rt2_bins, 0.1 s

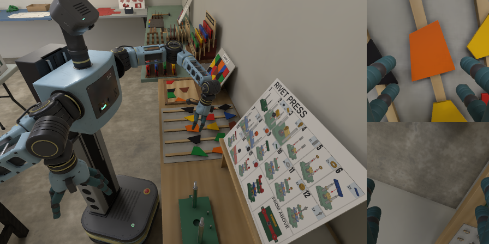R 244 -401 231, 0 0 -100, 73 68 0, 112, tips 19 -66 131, 19 66 131, -19 66 131, -19 -66 131. L 463 197 51, -23 -2 -97, -7 100 0, 69, tips 18 43 131, 19 -42 131, -19 -42 131, -19 43 131. Base. Camera 582 -645 747, -18 76 -63, 97 22 0

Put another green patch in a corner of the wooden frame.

0 129 128 128 128 128 128 0 128 128 128 128 128 128 128 128 128 128 128 128 129 128 128 128 128 128 97 128 128 128 128 128 128 128 128 128 128 128 128 144 123 128
